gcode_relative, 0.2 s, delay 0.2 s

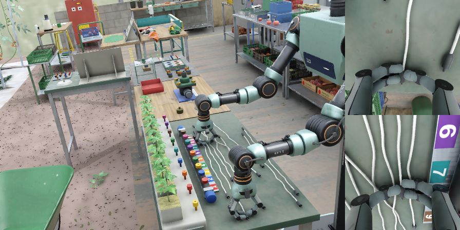R 586 -230 0, 0 -9 -100, 100 1 0, 2, tips 0 -12 128, 12 6 130, -12 9 130. L 582 343 -1, 0 9 -100, -100 -1 0, 2, tips 0 11 128, 12 -7 129, -12 -11 130. Base. Camera 891 1275 843, -9 -91 -40, -98 15 -12

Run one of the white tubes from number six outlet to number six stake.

T1 G91 G1 X-6.1 Y0.8 Z18.0 A5.0 B-2.6 C-3.1 S0.0
T2 G91 G1 X-6.2 Y-5.6 Z18.0 A-4.5 B-2.5 C2.6 S0.0
